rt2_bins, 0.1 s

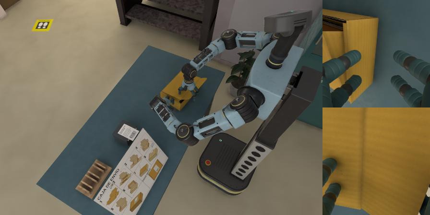R 428 26 905, -7 0 -100, -100 -2 7, 93, tips 18 -56 132, 19 54 132, -19 52 132, -19 -57 131. L 502 155 874, 0 -55 -84, 0 84 -55, 38, tips 18 28 131, 19 -26 130, -19 -28 131, -19 28 131. Base. Camera 58 837 2121, 32 -43 -84, -83 -55 -4

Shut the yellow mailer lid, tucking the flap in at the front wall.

0 128 128 128 128 130 127 38 128 127 127 128 129 128 128 129 128 128 127 128 137 130 128 132 128 129 164 128 128 128 128 128 128 128 128 128 128 128 128 128 128 128
